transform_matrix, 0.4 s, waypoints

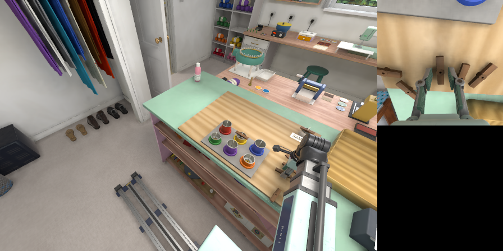R 570 104 38, 0 0 -100, 99 12 0, 36. Base. Camera 13 225 724, 49 47 -74, 69 -73 0
matrix: -0.120 0.993 0.001 0.570 0.993 0.120 0.001 0.104 0.001 0.001 -1.000 0.038; gripper: 0.036
base: 0.000 0.000 0.000

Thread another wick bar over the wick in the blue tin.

matrix: -0.120 0.993 0.002 0.571 0.993 0.120 0.001 0.104 0.001 0.002 -1.000 0.036; gripper: 0.011
